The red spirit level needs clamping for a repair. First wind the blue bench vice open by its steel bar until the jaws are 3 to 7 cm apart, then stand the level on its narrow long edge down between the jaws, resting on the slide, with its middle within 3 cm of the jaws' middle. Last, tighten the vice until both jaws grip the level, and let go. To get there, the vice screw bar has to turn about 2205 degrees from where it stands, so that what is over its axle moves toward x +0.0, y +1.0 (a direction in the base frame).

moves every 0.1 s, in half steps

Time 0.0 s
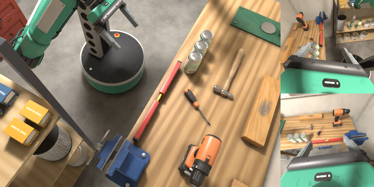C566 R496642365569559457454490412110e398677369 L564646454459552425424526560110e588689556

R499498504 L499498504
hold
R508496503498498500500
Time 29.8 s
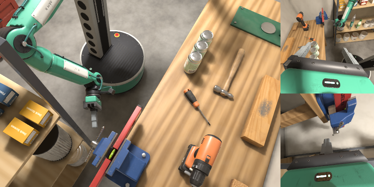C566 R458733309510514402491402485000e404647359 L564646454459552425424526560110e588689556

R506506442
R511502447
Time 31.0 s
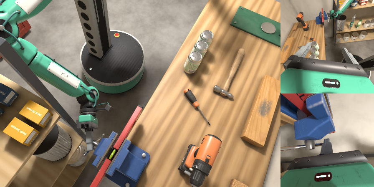C566 R458715281510514402491402485000e393641363 L564646455459552425424526560110e588689556

R468582446500502502500 L499500496
R484596477
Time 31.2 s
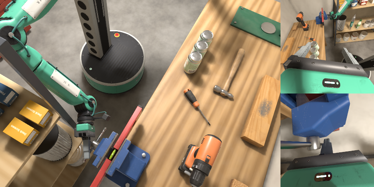C566 R455723276510514401491401485000e398643361 L564646454459552425424526560110e588689556

R505594517
R521592546
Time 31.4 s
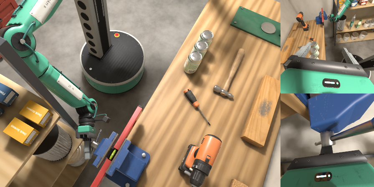C566 R455732278509514401491401486000e404647358 L564646454459552425424526560110e588689556

R543564570 L500498500
R553528584 L500498500
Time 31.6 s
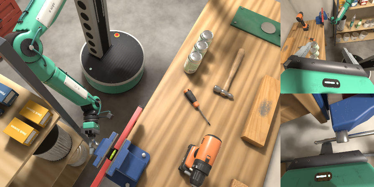C566 R459738285509514401492401485000e408651357 L564646453459552425424526560110e588689556

R559486587 L501498506
R554452580
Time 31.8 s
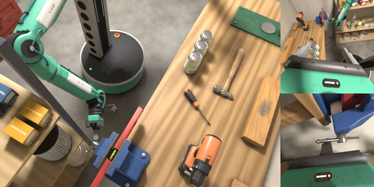C566 R463736293508514401492401485000e409651357 L564646453459553425424526560110e588689556

R545422560
R533404536
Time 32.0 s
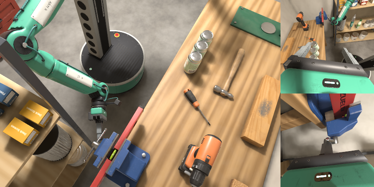C566 R466728297508515401492402484000e406649358 L564646454459552425424526560110e588689556

R512398500
R495402469
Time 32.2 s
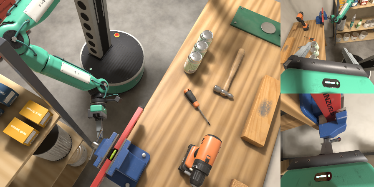C566 R466721296509518402492402482000e400645360 L564646454459553425424526560110e588689557

R476416439 L497498506
R463444419
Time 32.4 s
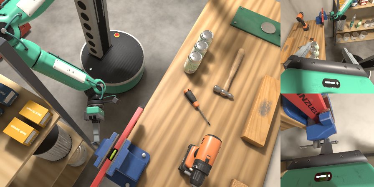C566 R464713290510516402492402483000e395641362 L564646455459552425424526559110e588689557

R453502415
R453538415
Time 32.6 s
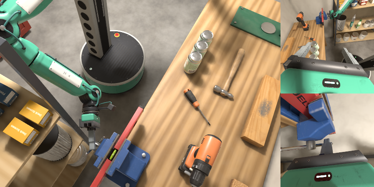C566 R461714282510515402491402484000e394641363 L564646455459552425424526560110e588689556

R458572434
R471592465
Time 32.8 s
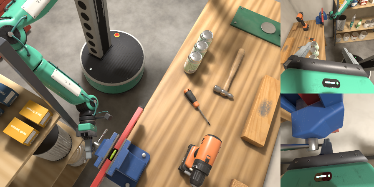C566 R457722275510514402491402485000e398643361 L564646454459552425424526560110e588689556

R493594503e572540471
R514594537
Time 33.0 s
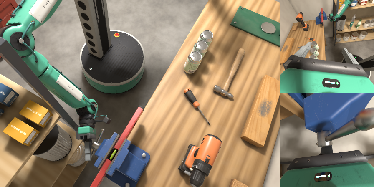C566 R456731276509514401491401485000e403647359 L563646454459552425424526560110e588688556

R540572563
R553544582 L504500503
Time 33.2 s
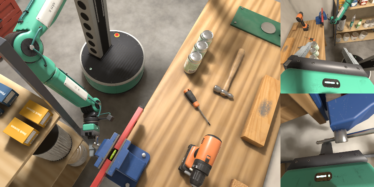C566 R459737283509514401492401486000e409650357 L564646454459552425424526560110e588689556

R558500589
R559468587 L503498507
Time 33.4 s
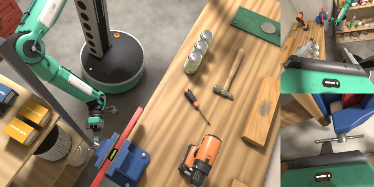C566 R463736291508514401492401486000e410651357 L564646453459552425424526560110e588689556

R551434569
R541410547
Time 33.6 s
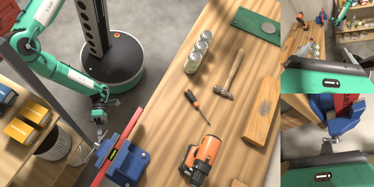C566 R467730296508515401492402485000e408649357 L564646453459552425424526560110e588689556

R522400512 L501498508
R504404487
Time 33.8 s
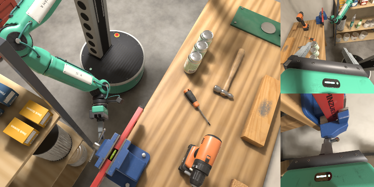C566 R468723296508517402492402482000e402646359 L564646454459552425424526560110e588689557

R499424484 L497498506
R501452492
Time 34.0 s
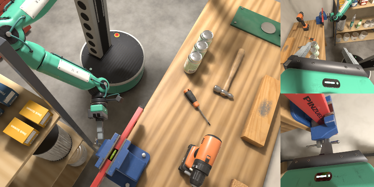C566 R468715295509515402491402484000e398643361 L564646455459552425424526559110e588688557

L500500502
L499500496
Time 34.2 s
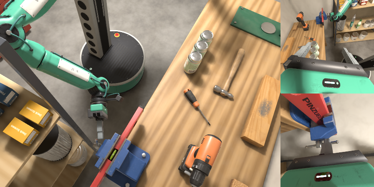C566 R468715295509515402492402484000e398642361 L565646454459552425424526560110e588688557

R494500499
R496494499
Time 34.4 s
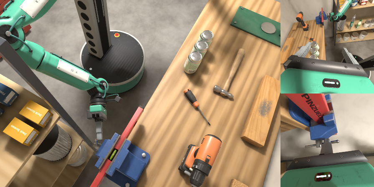C566 R467715294509515402492402485000e397642361 L564646453459552425424526560110e588688556

R496490497
R499488496
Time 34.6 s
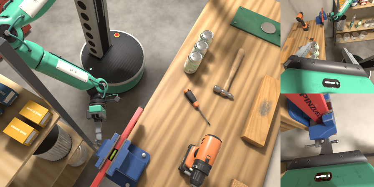C566 R467715294510515402492402484000e397642361 L564646454459552425424526560110e588688556

R497488493
R495486491
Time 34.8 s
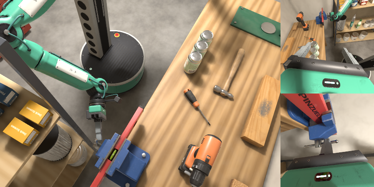C566 R467714293510515402492402484000e396642362 L564646454459552425424526560110e588688556

R494486489
R492484487 L497498504
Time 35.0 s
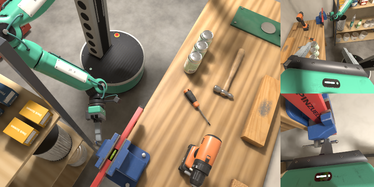C566 R467714292510516402492402483000e396642362 L564646454459552425424526560110e588688556

R492484487496500499500
R490484484
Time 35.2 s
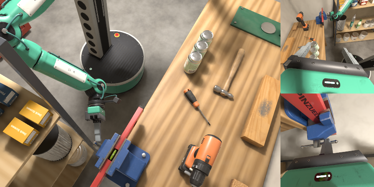C566 R466713292510516402492402484000e395641362 L564646454459552425424526560110e588688556

R491484482
R489484478
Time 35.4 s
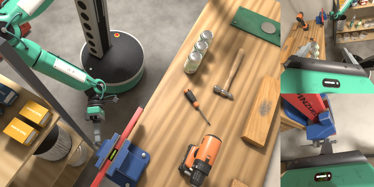C566 R466713292511516402492402483000e395641362 L564646454459552425424526560110e588688556

R500498502500500500500
hold
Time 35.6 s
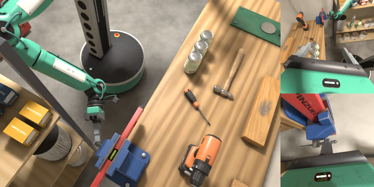C566 R466713292511517402492402483000e395641362 L564646454459552425424526560110e588688556

hold
hold
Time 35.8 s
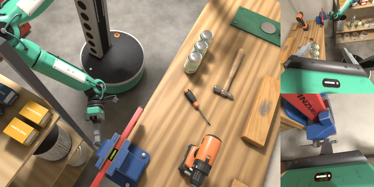C566 R466713292511516402492402483000e395641362 L564646454459552425424526560110e588688556

R499496504
hold
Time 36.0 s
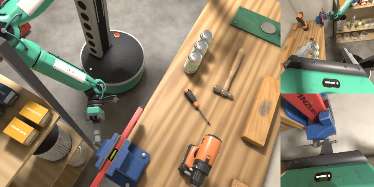C566 R466713292511516402492402483000e395641362 L564646454459552425424526560110e588688556

R494498509
R486500526
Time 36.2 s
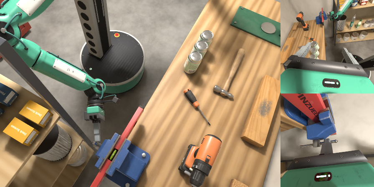C566 R465713293511516402492402483000e394641362 L564646454459552425424526560110e588688556

R476500547498502500540
R472496570498502500540
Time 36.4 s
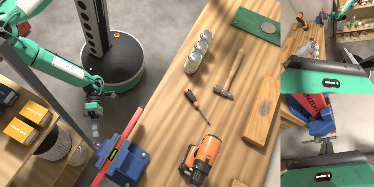C566 R463714298510515402491402484012e393640363 L564646454459552425424526560110e588688556

R476490585498500500540
R481488592498500500540
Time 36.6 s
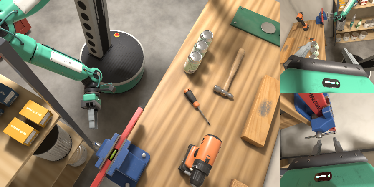C566 R460713307510515402492402484052e390639365 L564646454459552425424526560110e588688556

R488486587498502500540
R493488570498502500540
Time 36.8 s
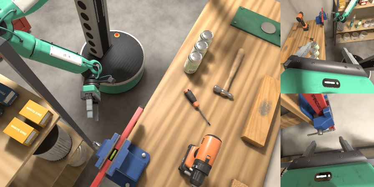C566 R459712316509515402491402485092e389638365 L564646454459552425424526560110e588688556

R496490548498502500528
R498494526
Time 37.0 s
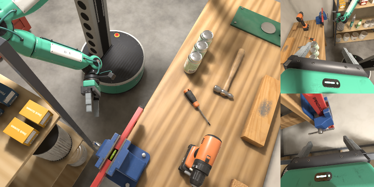C566 R459711320509514401491401485109e389638366 L564646454459552425424526560110e588688556

hold
hold
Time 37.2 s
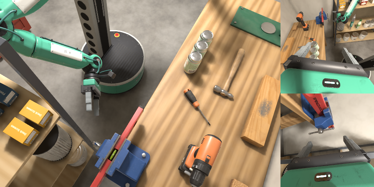C566 R459711320509514401491401485109e389638365 L564646454459552425424526560110e588688556

hold
hold
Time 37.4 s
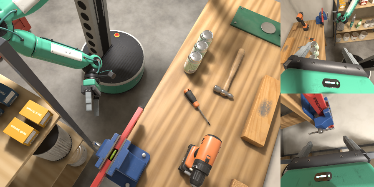C566 R459711320509514401491401485109e389638365 L564646454459552425424526560110e588688556

hold
hold
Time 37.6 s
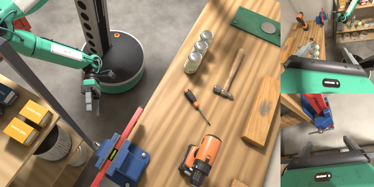C566 R459711320509514401491401485109e389638365 L564646454459552425424526560110e588688556

hold
hold
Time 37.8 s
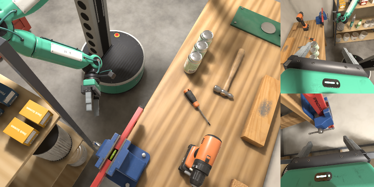C566 R459711320509514401491401485109e389638365 L564646454459552425424526560110e588688556

done
